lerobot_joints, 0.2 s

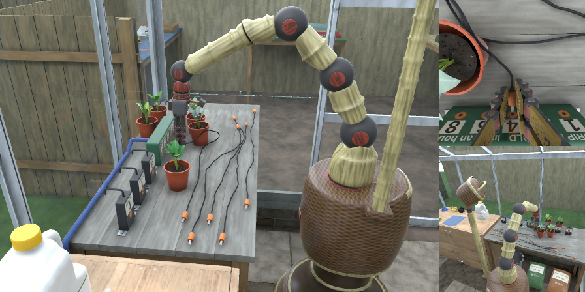R joints 4 27 9 85 1 55 -8, 693 -41 49, 6 1 -100, -7 100 0, 13. Torso joints 58. Base. Camera 343 1242 691, 13 -88 -45, -99 -15 0
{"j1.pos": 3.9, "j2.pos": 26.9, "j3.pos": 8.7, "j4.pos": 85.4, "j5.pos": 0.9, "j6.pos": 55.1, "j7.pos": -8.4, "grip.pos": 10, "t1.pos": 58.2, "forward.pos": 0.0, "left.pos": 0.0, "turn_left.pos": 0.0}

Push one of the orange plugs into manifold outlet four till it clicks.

{"j1.pos": 3.8, "j2.pos": 27.7, "j3.pos": 8.4, "j4.pos": 84.3, "j5.pos": 0.9, "j6.pos": 55.5, "j7.pos": -8.4, "grip.pos": 0, "t1.pos": 58.2, "forward.pos": -0.1, "left.pos": -0.1, "turn_left.pos": 0.0}
